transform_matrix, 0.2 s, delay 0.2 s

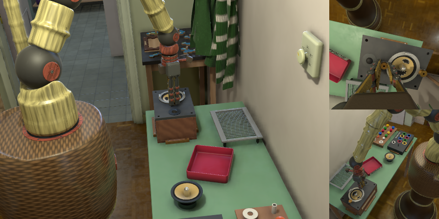R 485 346 156, 0 0 -100, -11 99 0, 20. Base. Camera 187 -1089 956, 15 85 -50, 97 -22 -7
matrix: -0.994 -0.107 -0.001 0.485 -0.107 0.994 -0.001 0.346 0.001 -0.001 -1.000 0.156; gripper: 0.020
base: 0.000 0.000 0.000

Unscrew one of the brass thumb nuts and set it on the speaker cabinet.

matrix: -0.916 -0.401 -0.002 0.485 -0.401 0.916 -0.002 0.347 0.003 -0.001 -1.000 0.156; gripper: 0.032
